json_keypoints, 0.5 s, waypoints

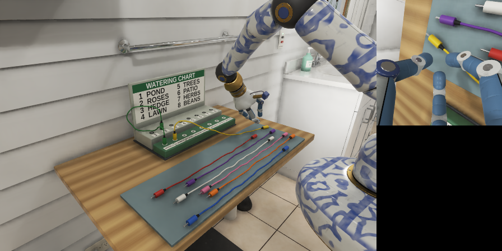R 530 -89 72, -11 -60 -79, 13 78 -61, 20, tips 0 -18 147, 16 9 147, -16 9 147. Base. Camera -53 631 446, 76 -50 -42, -56 -83 -1
{"arm": {"points": [543.8, -16.6, 166.9, 527.3, -104.5, 84.4, 532.8, -73.0, 59.7], "thumb": [0.0, -18.3, 146.7], "index": [15.7, 8.9, 146.7], "middle": [-15.7, 9.3, 146.7]}, "base": [0.0, 0.0, 0.000]}

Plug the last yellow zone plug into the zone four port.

{"arm": {"points": [532.1, -64.5, 127.5, 516.5, -152.4, 44.9, 521.7, -121.2, 20.4], "thumb": [0.0, -17.7, 146.3], "index": [16.0, 9.0, 146.9], "middle": [-15.5, 9.3, 146.7]}, "base": [0.0, -0.1, 0.000]}
